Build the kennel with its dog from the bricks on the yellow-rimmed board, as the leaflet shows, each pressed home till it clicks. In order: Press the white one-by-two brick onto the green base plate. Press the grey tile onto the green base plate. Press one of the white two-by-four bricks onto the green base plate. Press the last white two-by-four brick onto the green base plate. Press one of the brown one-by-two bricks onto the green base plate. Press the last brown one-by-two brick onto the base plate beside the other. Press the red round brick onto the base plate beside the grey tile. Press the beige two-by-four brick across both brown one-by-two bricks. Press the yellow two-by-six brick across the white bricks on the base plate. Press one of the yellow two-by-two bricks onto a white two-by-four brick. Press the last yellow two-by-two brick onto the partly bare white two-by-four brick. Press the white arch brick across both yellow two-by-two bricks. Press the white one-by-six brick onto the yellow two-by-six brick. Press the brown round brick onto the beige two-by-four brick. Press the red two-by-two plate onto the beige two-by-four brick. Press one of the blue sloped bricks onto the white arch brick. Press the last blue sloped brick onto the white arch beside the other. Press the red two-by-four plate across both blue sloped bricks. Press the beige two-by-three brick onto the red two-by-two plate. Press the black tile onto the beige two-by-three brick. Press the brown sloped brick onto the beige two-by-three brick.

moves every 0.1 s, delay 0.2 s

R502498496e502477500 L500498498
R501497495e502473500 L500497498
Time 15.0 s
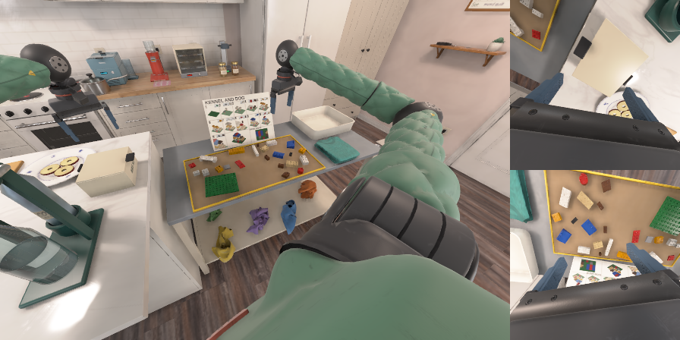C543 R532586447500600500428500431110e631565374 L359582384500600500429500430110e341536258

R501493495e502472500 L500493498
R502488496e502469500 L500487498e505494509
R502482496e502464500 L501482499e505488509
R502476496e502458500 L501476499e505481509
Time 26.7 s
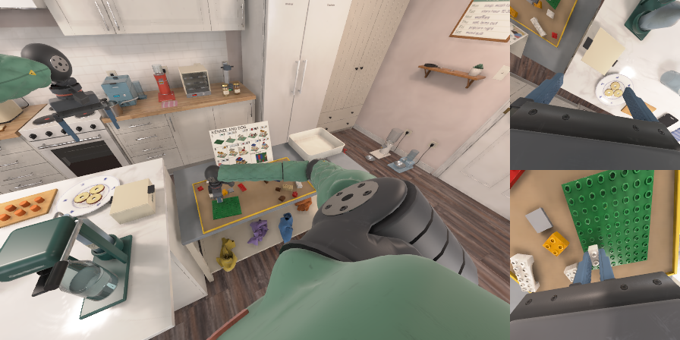C543 R450704401500600500524500403014e574627382 L361582384500600500429500430110e342536258

hold
hold
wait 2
R499501499500501501500
R499503499
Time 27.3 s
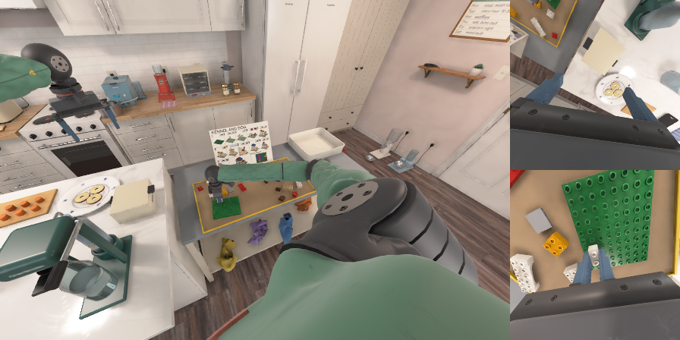C543 R450704401500600500524500403014e574627382 L361582384500600500429500430110e342536258

R499504499
R500503499
R499501499
R499500500
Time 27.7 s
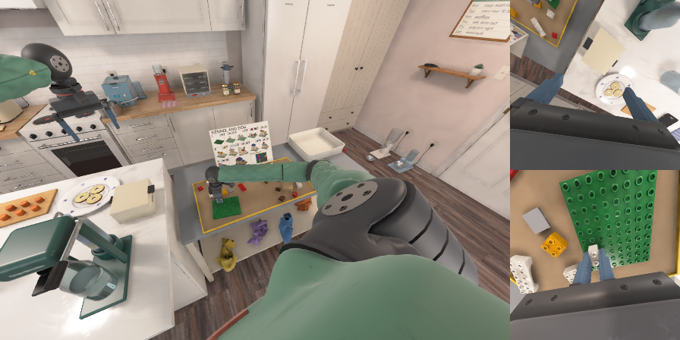C543 R450706401499600500523500403014e573627382 L361582384500600500429500430110e342536258

R499500498
R500501497
R502501497
R503501499
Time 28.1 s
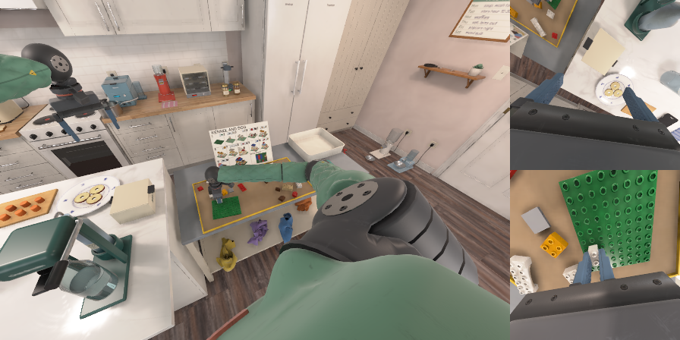C543 R449706401500600500523500403014e573628382 L360582384500600500429500430110e342536258

R502502499
R500504499
R500504498
R500505498
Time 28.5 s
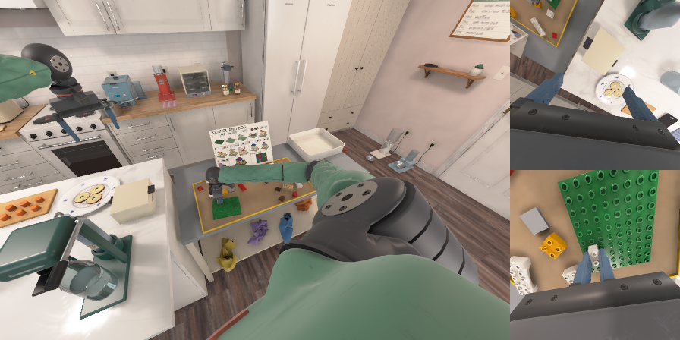C543 R450707401499600500523500403014e574628381 L361582384500600500429500430110e342536258

R500503498
R500502499
R500501499
R500500499
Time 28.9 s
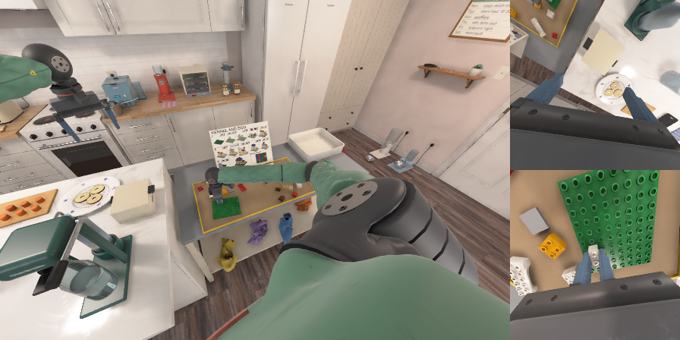C543 R449707401500600500523500403014e573628382 L360582384500600500429500430110e342536259

hold
hold
R500498498
R500498498500500500500
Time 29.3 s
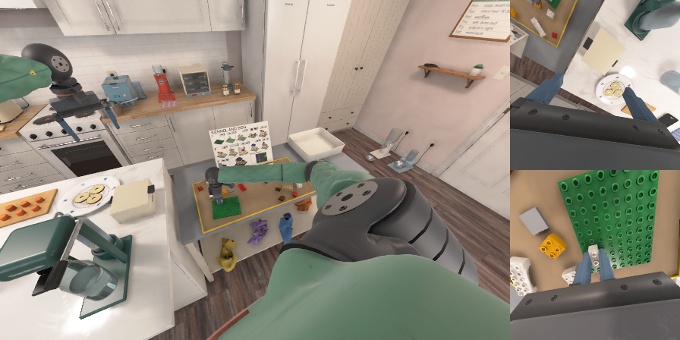C543 R450707401500600500523500403014e573628381 L360582384500600500429500430110e342536258

R500498499
hold
R500498498
hold
hold
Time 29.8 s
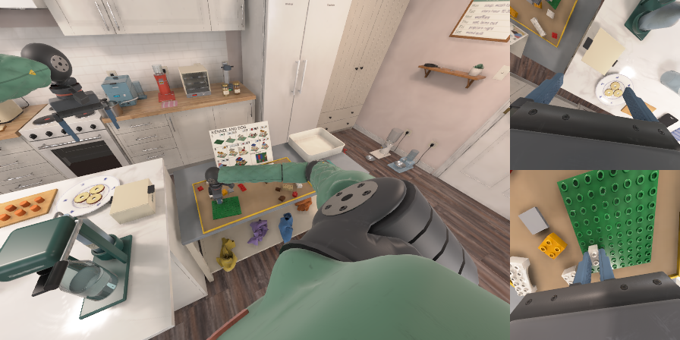C543 R450707401500600500523500403014e573628381 L361582384500600500429500430110e342536258

hold
R500498499500500500510
R500498499500500500507
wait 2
R501496499
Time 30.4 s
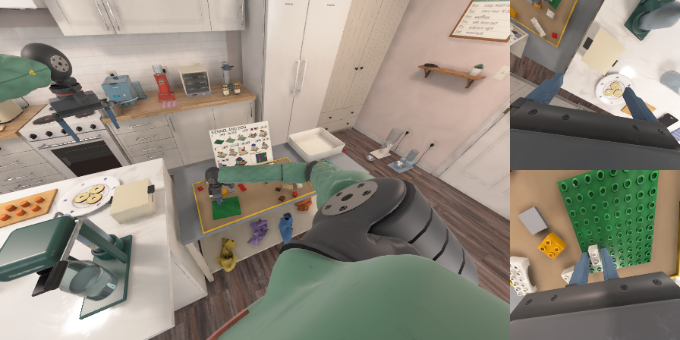C543 R450707401500600500523500403021e573628381 L361582384500600500429500430110e342536258

R501486500
R502474503500499500500
R507466512500497500500
R514468522500496500511
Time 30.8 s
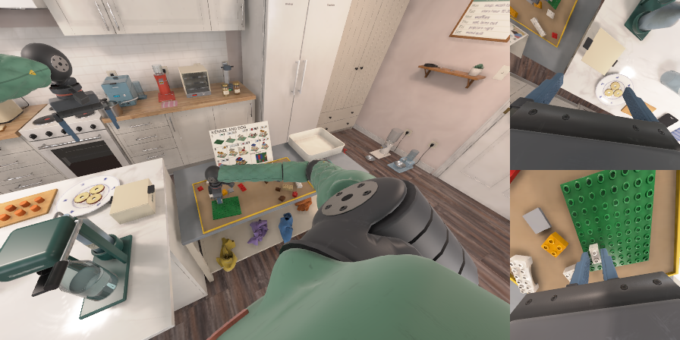C543 R450703401500600500523500403021e574627382 L361582384500600500429500430110e342536258

R520477533500495500500
R523490539500494500522
R523501538500494500500
R519508530501495500500
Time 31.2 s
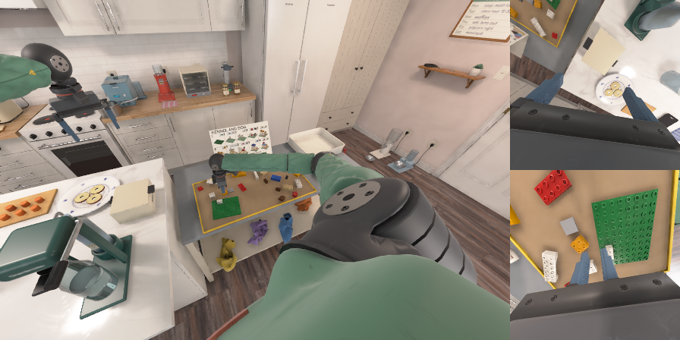C543 R456692413500600500530500405021e579620385 L361582384500600500429500430110e342536258

R512510519501496500500
R506510509
R502507502500499500500
R501504500
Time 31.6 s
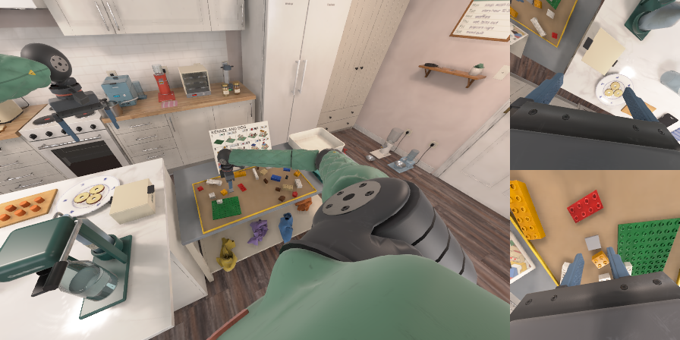C543 R463697424500600500537500407043e582616385 L360582384500600500429500430110e341536257

hold
hold
hold
hold
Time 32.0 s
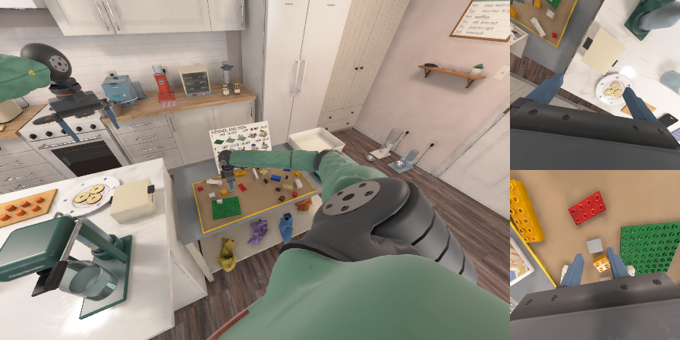C543 R464698425500600500537500407043e582617385 L360582384500600500429500430110e342536258

R500511499500499500500
R499524499
R499526498501499500500
R500518500
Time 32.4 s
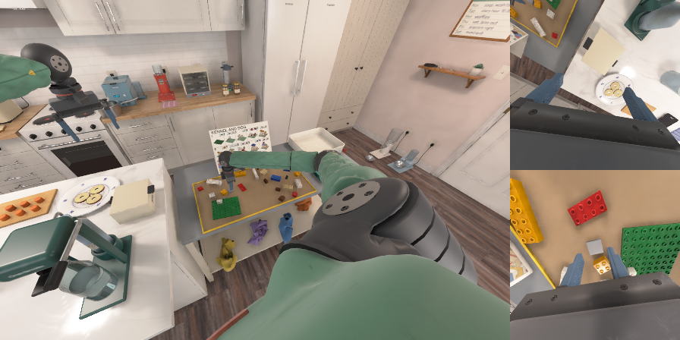C543 R463704425500600499538499407043e581619384 L360582384500600500429500430110e341536258

R500509499
R500502498500500500500
hold
R500498499500500500460
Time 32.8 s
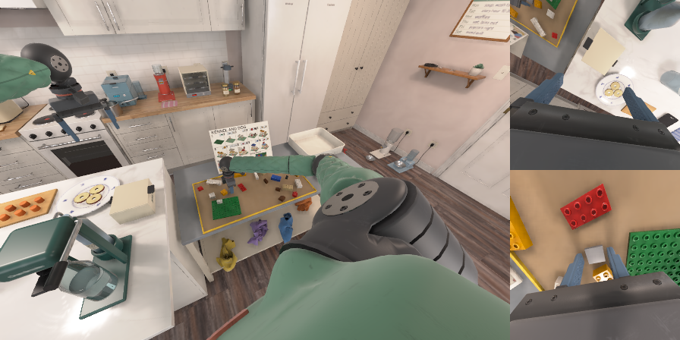C543 R463709425500600500538500408043e580621383 L360582384500600500429500430110e342536257

R500498499500500500460
R500498499500500500460
R500498499500500500469
hold
hold
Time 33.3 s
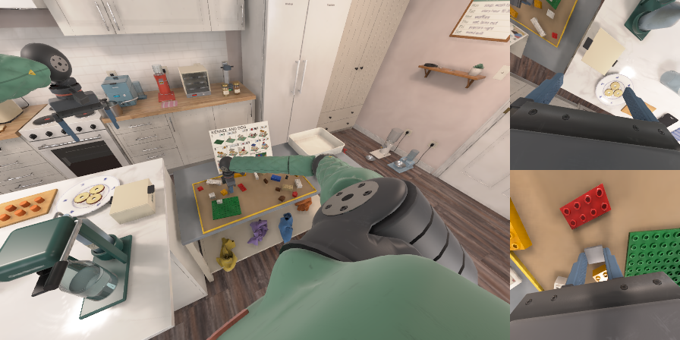C543 R463709425500600500538500408030e579621383 L360582384500600500429500430110e342536258

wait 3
R501485499
R500472496
R497466484500502500500
R493467468500503500500
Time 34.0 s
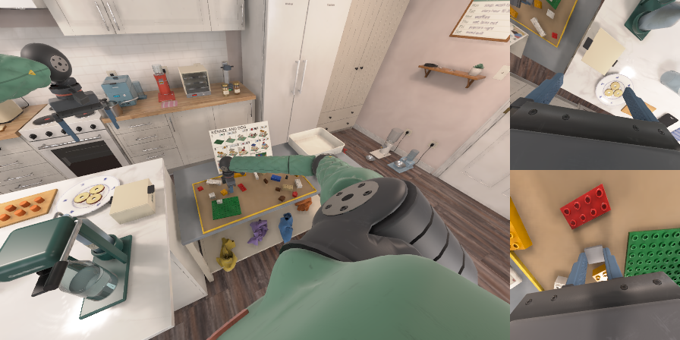C543 R463706425500600500538500408030e581619384 L360582384500600500429500430110e342536257

R490477457500504500500e497501501
R488488449500505500500
R488496445500505500500
R489500447500505500500
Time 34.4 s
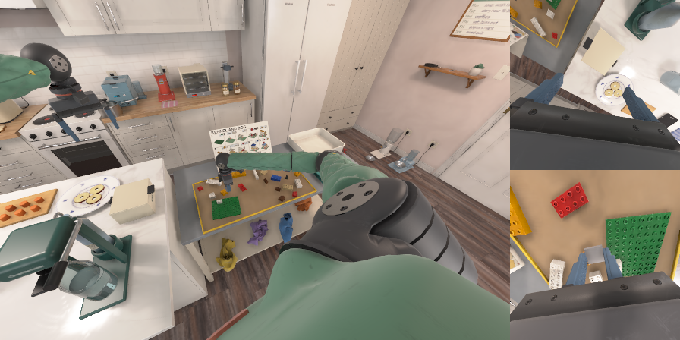C543 R461695414500600500535500406030e583617384 L360582384500600500429500430110e341536258

R490504452499505500500
R491507459500505500500
R493510470500504500500
R496511481
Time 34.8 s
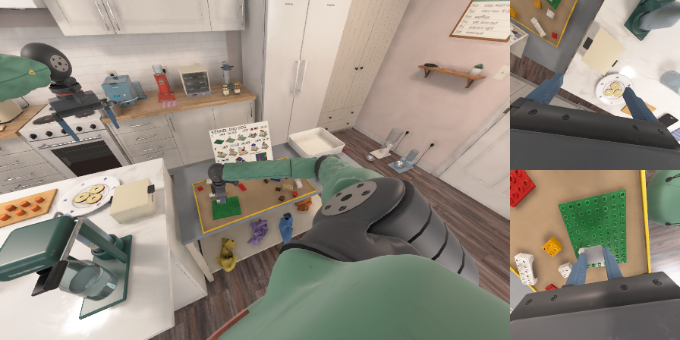C543 R456696390500600500526500404030e581624381 L360582384500600500429500430110e342536258

R498507491
R499504496
hold
R501500499
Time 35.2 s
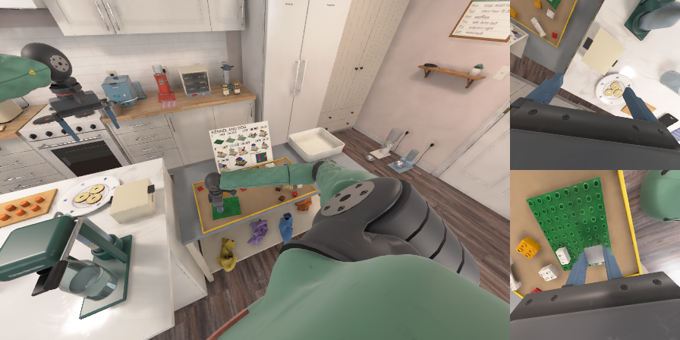C543 R454700384500600500524500403030e580627380 L361582384500600500429500430110e342536258

hold
hold
R500504499
R500510499
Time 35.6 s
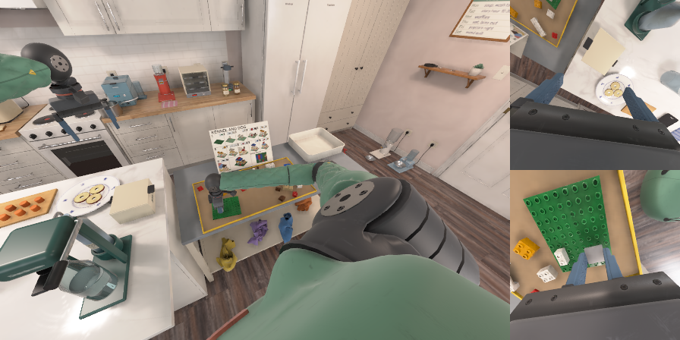C543 R454701383500600500524500403030e580627380 L361582384500600500429500430110e342536258

R500512499501501500500
R500509499
R500506498
R500503499
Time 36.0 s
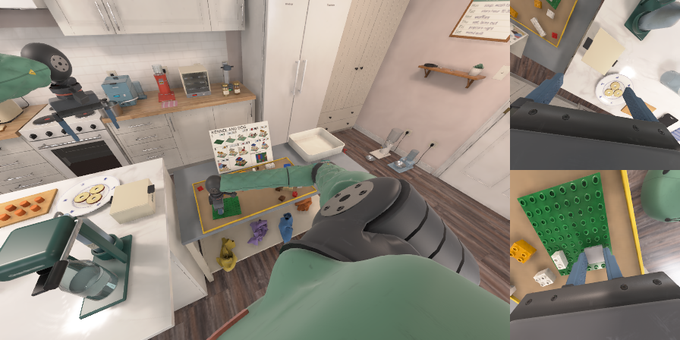C543 R454705384500600501523501403030e579629379 L360582384500600500429500430110e342536258

R499501500
hold
R499500499
R500500497
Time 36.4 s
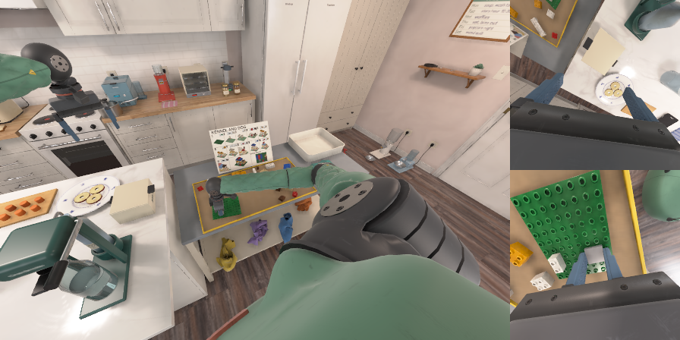C543 R454707384500600501523501403030e579630379 L360582384500600500429500430110e342536258

R502500498
R503500500
R502503500
R501507499
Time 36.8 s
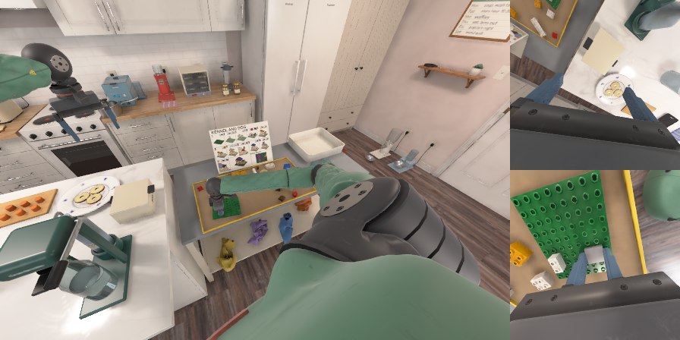C543 R454707383499600501523501403030e579630378 L360582384500600500429500430110e342536258

R501508498
R501507498
R501506498
R501503499
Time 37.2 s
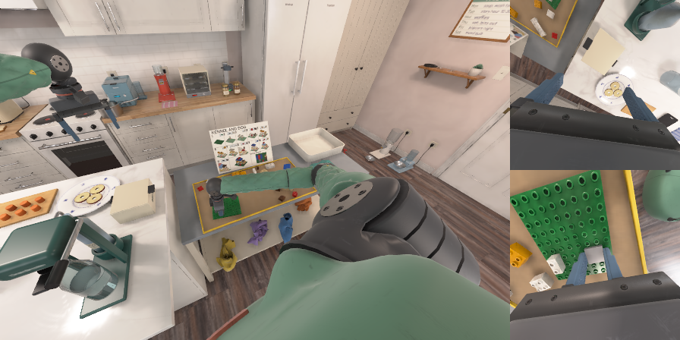C543 R454708384499600501523501403030e579630379 L360582384500600500429500430110e342536259

R500501499
R500500499
hold
hold
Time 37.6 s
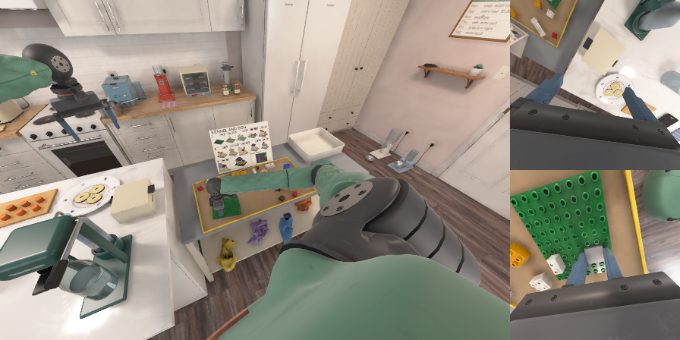C543 R454708384499600501523501403030e579630378 L360582385500600500429500430110e342536259

R500498498
hold
hold
R500498499
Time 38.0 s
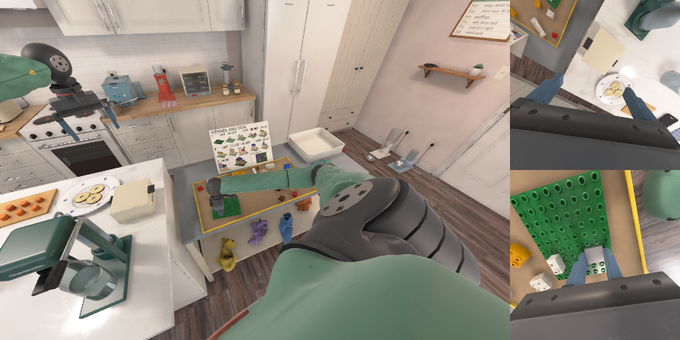C543 R454708383500600501523501403030e579630378 L360582384500600500429500430110e342536258

R500498499500500500510
R500498499500500500507
hold
hold
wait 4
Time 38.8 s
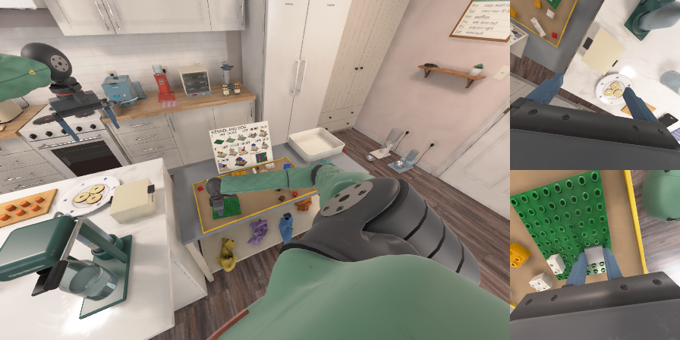C543 R454708383500600501523501403031e579630378 L361582384500600500429500430110e342536258

hold
R501489499
R501476500
R512468505
R529467512500500500510
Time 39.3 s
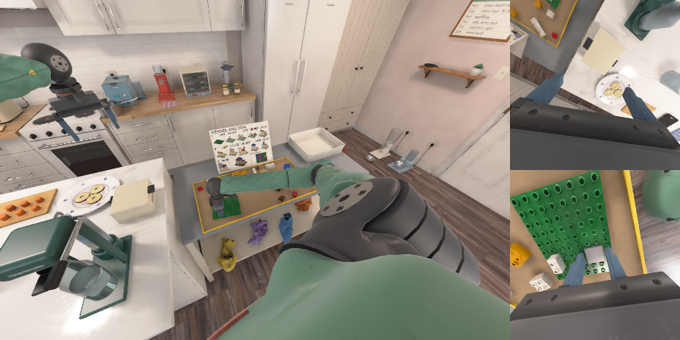C543 R454706383500600501523501403037e579629378 L361582384500600500429500430110e342536258

R542476518500501500500
R548484521500502500515
R550491521
R552495523500502500510
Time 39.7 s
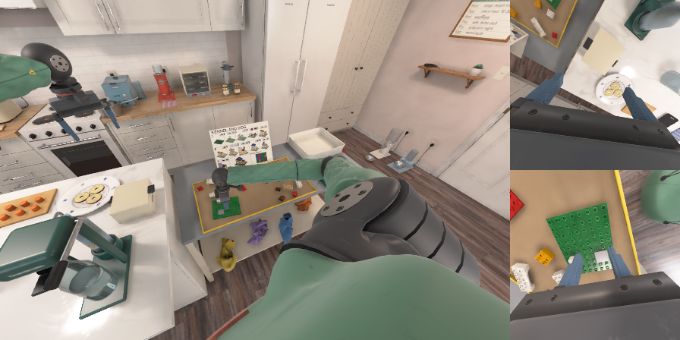C543 R467693390499600501522501402056e595616381 L361582384500600500429500430110e342536258

R550497522500502500500
R552498523500502499509
R552498523500502500500
R550498522500502500500
